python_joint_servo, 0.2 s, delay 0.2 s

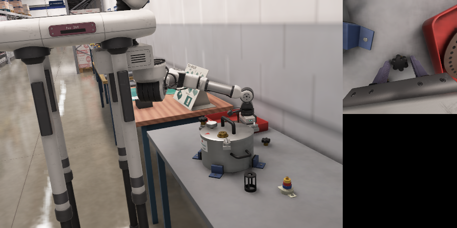R joints -63 86 107 91 95 74 -20, 749 164 29, 0 1 -100, 18 98 1, 55. Torso joints 690. Base. Camera -26 -1242 660, 25 92 -29, 95 -29 -9
arm.servo_j([-1.095, 1.507, 1.862, 1.597, 1.650, 1.290, -0.344])
arm.gripper.move(0.055)
torso.move(0.690)
base.move(0.000, 0.000, 0.000)

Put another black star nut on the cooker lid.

arm.servo_j([-1.096, 1.506, 1.861, 1.595, 1.646, 1.289, -0.339])
arm.gripper.move(0.015)
